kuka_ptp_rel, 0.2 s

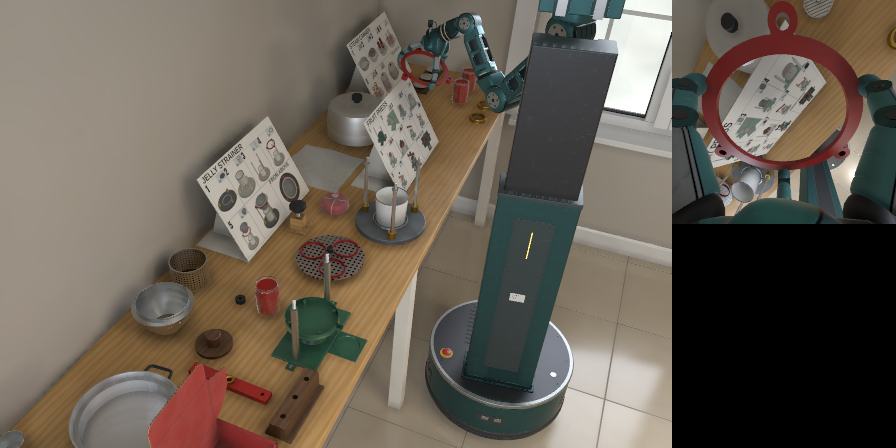R joints -49 29 112 24 -86 149, 386 429 1150, 21 29 -93, -3 -95 -31, 148, tips 0 -94 146, 79 46 147, -82 47 145. Torso joints 812. Base. Camera -1806 154 2144, 76 21 -61, 26 -96 0

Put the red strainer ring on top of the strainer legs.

PTP_REL {A1 0.10, A2 0.01, A3 -0.04, A4 0.10, A5 0.01, A6 -0.05}
SET_base({forward -61.5, left -0.2, turn_left 0.40})
